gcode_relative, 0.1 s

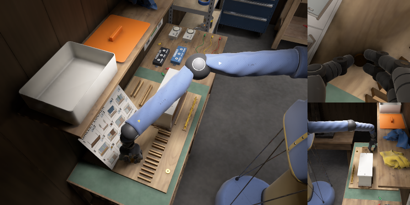R 917 106 41, 0 0 -100, -94 -35 0, 18, tips 0 -21 177, 15 19 179, -15 20 179. Base. Camera 660 635 1332, 14 -59 -79, -98 -21 -1

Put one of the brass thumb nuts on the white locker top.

G91 G1 X0.1 Y0.0 Z-0.6 A0.0 B0.0 C0.0 S1.7
M100 (thumb) 0.0 3.9 -1.4
M100 (index) 0.0 -2.2 -2.1
M100 (middle) 0.0 -2.1 -1.9
